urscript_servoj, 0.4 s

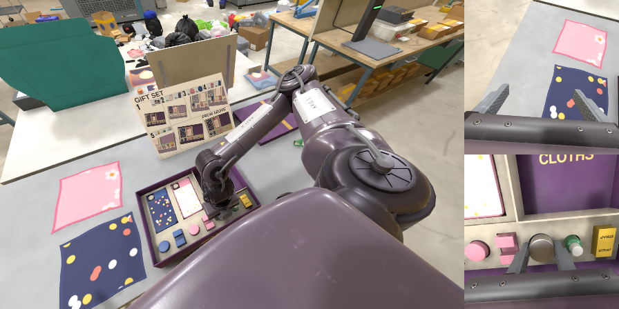R joints 81 46 -117 126 -65 -24 -2, 290 -160 57, -1 0 -100, -21 -98 0, 40. L joints 1 -3 27 134 65 -107 -87, 411 402 237, 64 0 -77, 0 -100 0, 110. Torso joints 817. Base. Head -41 53. Camera 110 -49 700, 45 -39 -80, -66 -75 0
servoj([1.4086, 0.7944, -2.0464, 2.1970, -1.1358, -0.4273, -0.0295]) # right
rq_move(162) # right
servoj([0.0198, -0.0452, 0.4799, 2.3332, 1.1332, -1.8593, -1.5244]) # left
rq_move(0) # left
set_torso([0.817])
set_base([0.000, 0.000, 0.0000])
set_head([-0.7177, 0.9270])

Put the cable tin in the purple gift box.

servoj([1.3945, 0.7875, -2.0510, 2.1776, -1.1206, -0.4357, -0.0441]) # right
rq_move(168) # right
servoj([0.0209, -0.0445, 0.4789, 2.3315, 1.1330, -1.8585, -1.5234]) # left
